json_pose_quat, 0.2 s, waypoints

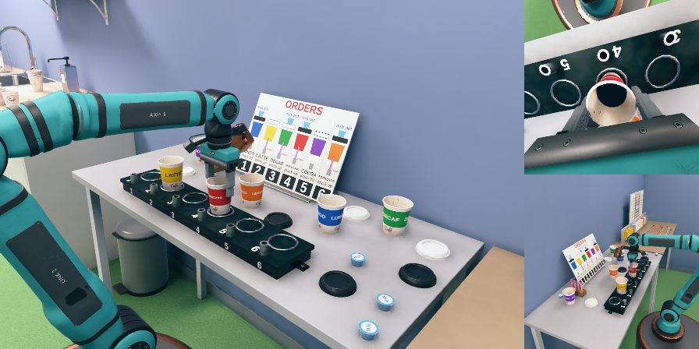R 364 122 113, 0 0 -100, -39 92 0, 70. Base. Camera 60 -871 572, 37 85 -37, 92 -39 2
{"arm": {"position": [0.364, 0.122, 0.113], "rotation": [0.001, -0.199, 0.980, 0.000], "gripper": 0.070}, "base": [0.000, 0.000, 0.000]}

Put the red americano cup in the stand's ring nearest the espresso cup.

{"arm": {"position": [0.364, 0.122, 0.109], "gripper": 0.066}}
